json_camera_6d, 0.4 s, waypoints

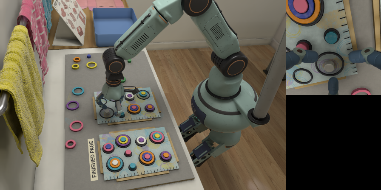R -128 60 1063, -9 73 68, -55 53 -64, 53, tips 0 -35 136, 30 18 136, -30 17 136. Base. Camera 839, 9 -73 -68
{"arm": {"position": [-0.128, 0.060, 1.063], "rotation": [0.832, 0.428, -0.353, -0.548, 0.535, -0.643], "gripper": 0.053, "thumb": [0.000, -0.035, 0.136], "index": [0.030, 0.018, 0.136], "middle": [-0.030, 0.017, 0.136]}, "base": [0.000, 0.000, 0.000]}

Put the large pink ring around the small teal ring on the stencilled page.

{"arm": {"position": [-0.270, 0.103, 1.011], "rotation": [0.832, 0.430, -0.351, -0.547, 0.531, -0.647], "gripper": 0.053, "thumb": [0.000, -0.035, 0.137], "index": [0.030, 0.018, 0.136], "middle": [-0.030, 0.017, 0.136]}, "base": [0.000, 0.000, 0.000]}
